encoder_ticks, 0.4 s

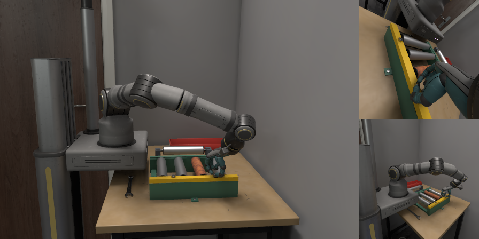R joints 67 72 59 74 146 -92 47, 407 -192 76, 0 0 -100, -55 84 0, 4, tips 15 26 90, 15 50 92, 5 37 62. Torso joints 580. Base. Camera 207 -1098 465, 9 97 -21, 100 -9 1
2813,2868,2725,2884,3715,999,2588,4,15,26,90,15,50,92,5,37,62,580,0,0,2048

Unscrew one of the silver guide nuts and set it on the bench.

2788,2872,2723,2869,3687,966,2531,0,16,32,88,17,42,88,5,37,61,580,0,0,2048
